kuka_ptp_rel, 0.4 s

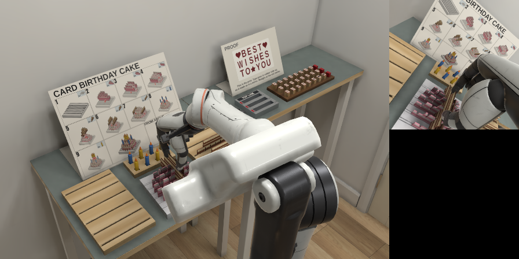R joints 19 -12 124 9 39 -39, 538 -100 140, 1 0 -100, 100 -4 1, 27, tips 21 35 176, 21 101 178, 9 64 89, -14 61 80, -31 60 72. Torso joints 349. Base. Camera -234 387 973, 63 -46 -62, -59 -81 0

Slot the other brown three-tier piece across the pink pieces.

PTP_REL {A1 0.15, A2 0.52, A3 0.84, A4 1.25, A5 -1.45, A6 -0.69}
GRIP(11.4)
